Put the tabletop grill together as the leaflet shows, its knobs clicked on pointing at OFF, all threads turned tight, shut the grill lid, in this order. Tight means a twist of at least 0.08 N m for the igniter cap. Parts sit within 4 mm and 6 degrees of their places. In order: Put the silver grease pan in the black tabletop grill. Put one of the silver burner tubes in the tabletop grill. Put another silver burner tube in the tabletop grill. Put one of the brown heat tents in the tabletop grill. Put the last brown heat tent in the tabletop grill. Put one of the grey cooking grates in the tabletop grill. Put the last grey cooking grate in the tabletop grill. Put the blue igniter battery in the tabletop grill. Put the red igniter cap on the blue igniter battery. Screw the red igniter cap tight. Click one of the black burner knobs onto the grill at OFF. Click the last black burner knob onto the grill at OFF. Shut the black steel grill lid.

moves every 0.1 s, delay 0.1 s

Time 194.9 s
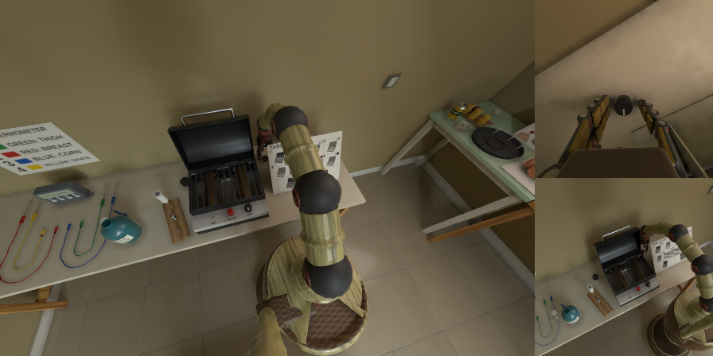C557 R494726436500600500598500481060e516590356

hold
R501498499500500500460
R501498498500500500460
R501498498500500500460
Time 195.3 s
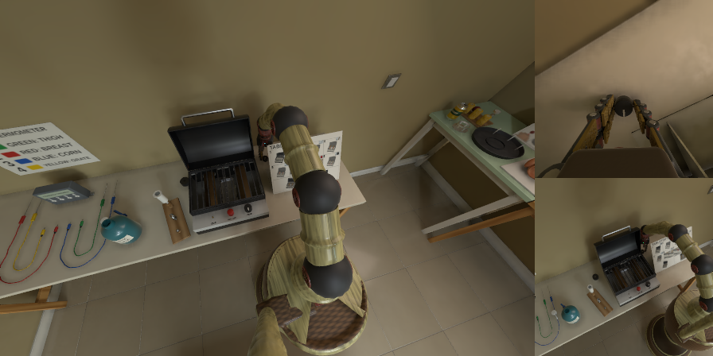C557 R494726436500600500598500481037e516590356

hold
hold
hold
R500483499
R500466499
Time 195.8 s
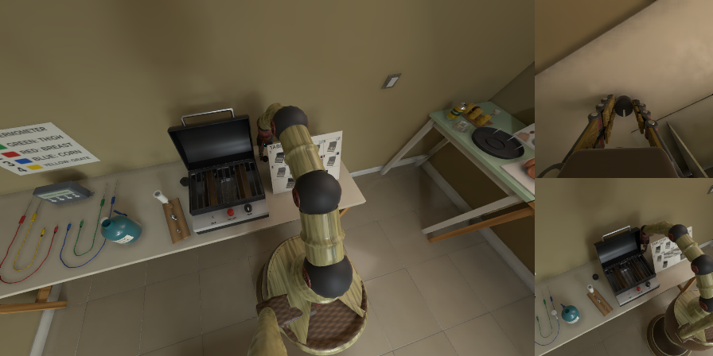C557 R494726436500600500598500481036e516590356

R500448500
R501442498
R501438498
R501437497500499500500
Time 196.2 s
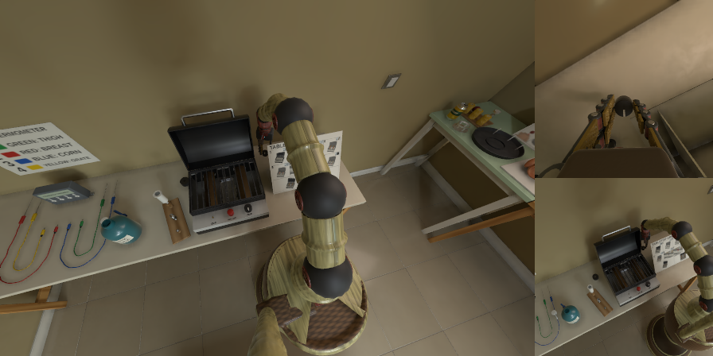C557 R494709435500600501598500481036e517579351

R502437495501499501500
R502438491502499501500
R503439485504498501500
R503441478507497502500
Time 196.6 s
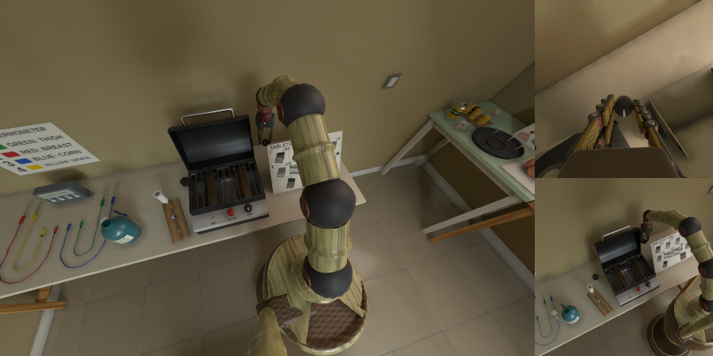C557 R494683434499600503598502483036e520564341

R502445470509496503500
R500450462511496503500
R496458456511495503500
R490464453510495503500
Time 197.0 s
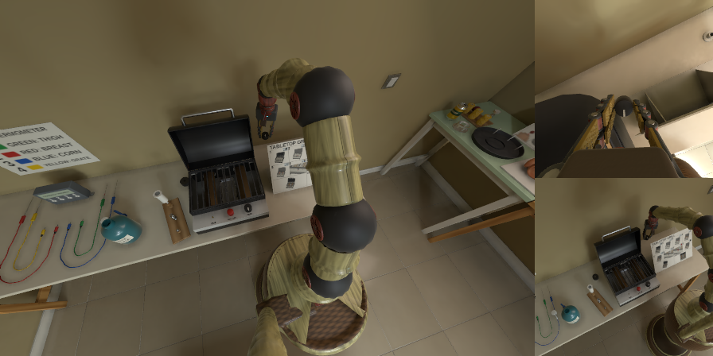C557 R495661422495598517599507488036e525545319

R483474450507495503500
R477484449505495502500
R471496449503495502500
R467503451501495503500
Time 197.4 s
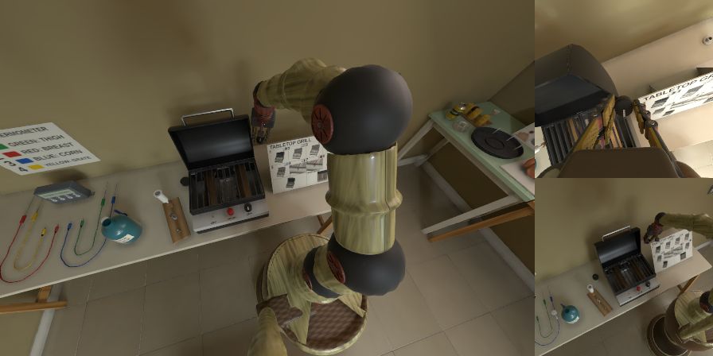C557 R488650403489595529599512497036e528534296

R465511452499495503500
R464516454498495503500
R464519455497496502500
R465519455496496501500
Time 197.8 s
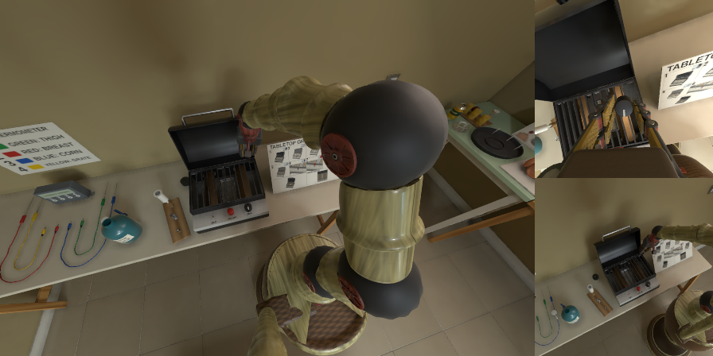C557 R473654383485594529599515504036e528532285

R465519454495495499500
R465519454495495498500
R466520453494494497500
R468520452493494496500
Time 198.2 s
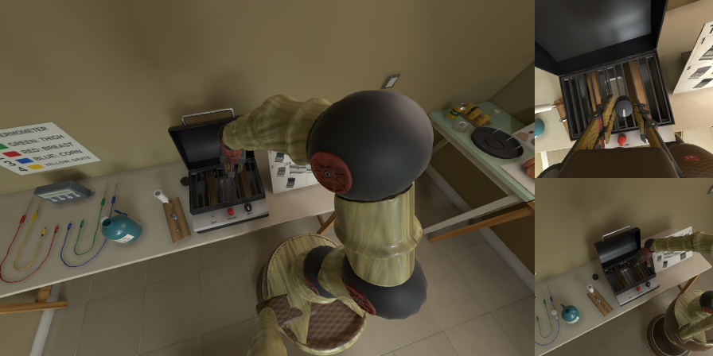C557 R459662364485596523599513509036e524533283

R469520452492494495500
R469519452492494495500
R469519451491493494500
R470520452490493493500
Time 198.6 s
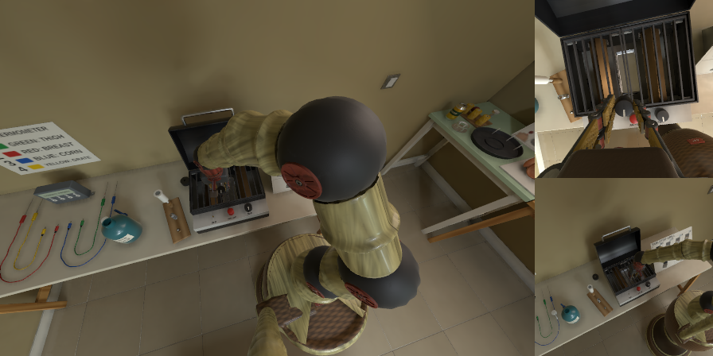C557 R447670346490598515598508516036e515535284

R476524459491494494500
R483528470493496496500
R492527483496498498500
R498522494498499500500
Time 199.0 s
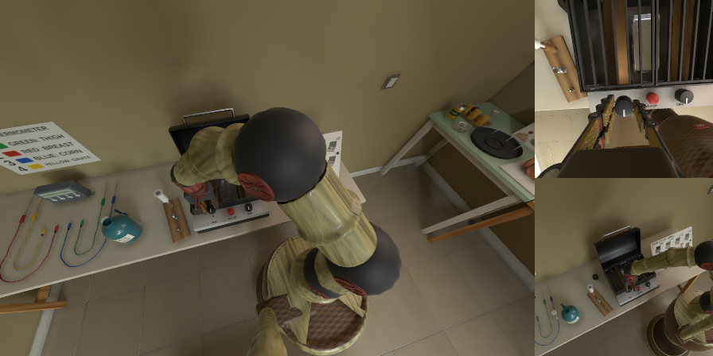C557 R436681327500600502597500525036e503540287

R501513498
hold
hold
hold
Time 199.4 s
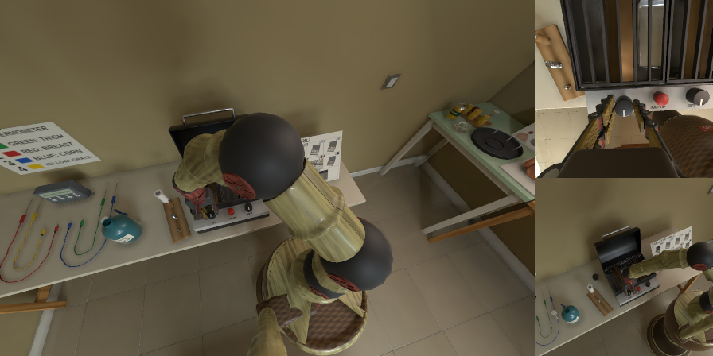C557 R435688325500600500597500525036e499543288

R501499500
R501501501
R501503501
R501504501
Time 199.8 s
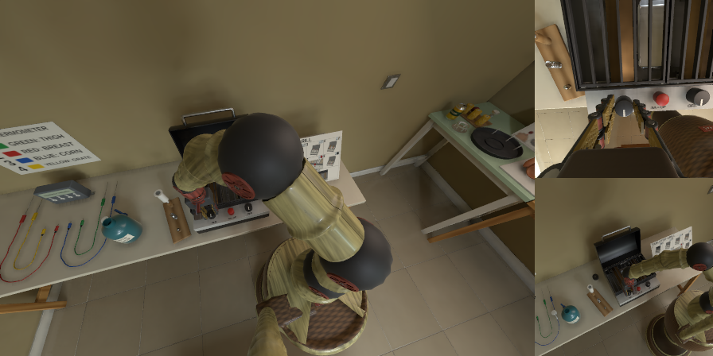C557 R435688325500600500597500526036e498543289

R501504501
R502504500
R502504499501501500500
R502504499
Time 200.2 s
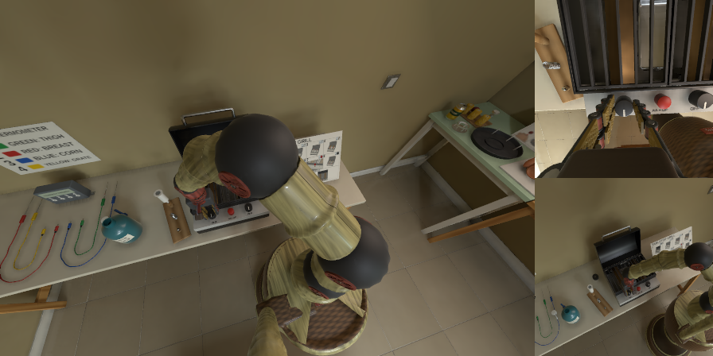C557 R435691326500600500597500526036e497544290

R501504499
R501504500
R501504500
R501504500
